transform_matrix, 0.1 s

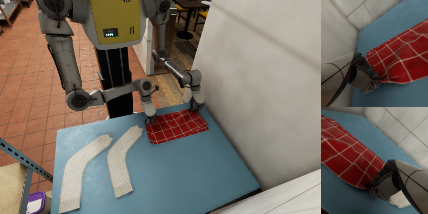R 374 69 864, -9 0 -100, 99 -7 -9, 0, tips 17 40 134, 25 55 136, 7 58 135, -12 59 132. L 417 371 866, -9 0 -100, -99 -7 9, 1, tips 17 -39 135, 25 -55 136, 6 -58 136, -11 -57 132. Base. Camera 872 -219 1642, -54 38 -75, 48 87 10
right matrix: 0.074 0.994 -0.085 0.374 0.997 -0.074 0.003 0.069 -0.003 -0.085 -0.996 0.864; gripper: 0.000; thumb: 0.017 0.040 0.134; index: 0.025 0.055 0.136; middle: 0.007 0.058 0.135; ring: -0.012 0.059 0.132
left matrix: 0.068 -0.994 -0.087 0.417 -0.998 -0.068 -0.005 0.371 -0.001 0.087 -0.996 0.866; gripper: 0.001; thumb: 0.017 -0.039 0.135; index: 0.025 -0.055 0.136; middle: 0.006 -0.058 0.136; ring: -0.011 -0.057 0.132
base: 0.000 0.000 0.000

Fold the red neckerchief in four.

right matrix: 0.074 0.994 -0.085 0.374 0.997 -0.074 0.003 0.069 -0.003 -0.085 -0.996 0.865; gripper: 0.057; thumb: 0.013 0.013 0.134; index: 0.026 0.088 0.135; middle: 0.007 0.088 0.135; ring: -0.011 0.087 0.132
left matrix: 0.068 -0.994 -0.088 0.417 -0.998 -0.068 -0.005 0.371 -0.001 0.088 -0.996 0.868; gripper: 0.058; thumb: 0.012 -0.012 0.134; index: 0.025 -0.087 0.136; middle: 0.007 -0.090 0.136; ring: -0.011 -0.084 0.132
